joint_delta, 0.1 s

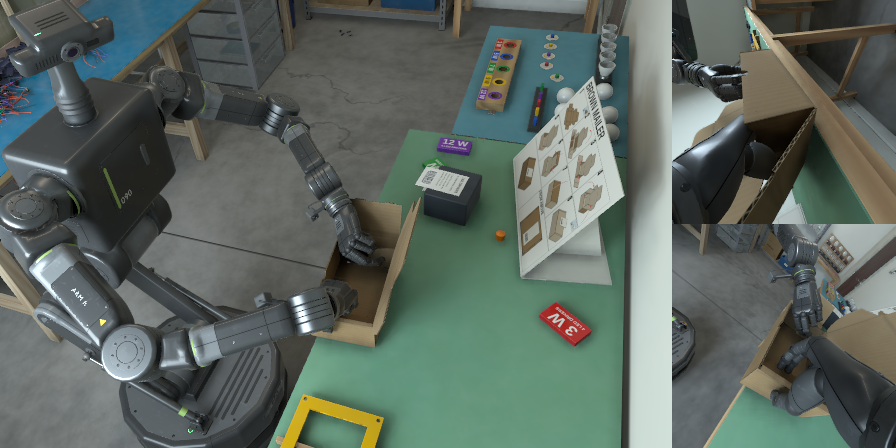R joints 68 25 -59 66 97 -77 -63, 546 -80 858, 0 8 -100, -7 99 8, 32, tips 15 22 124, 23 67 124, 6 71 125, -10 40 66, -21 39 59. L joints 47 43 -60 100 38 -28 -46, 583 122 834, 83 5 -55, -6 100 -1, 0, tips 15 -40 124, 24 -52 124, 7 -52 126, -10 -43 56, -22 -42 51. Torso joints 261. Base. Camera 873 -703 1825, -30 64 -70, 94 34 -9

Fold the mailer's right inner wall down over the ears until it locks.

R538476435502436485560503t500500500i500504501m500501500l500500500 L497498494492502502497501t509472486i496512494m499506497r500500500l501501501 B500500500
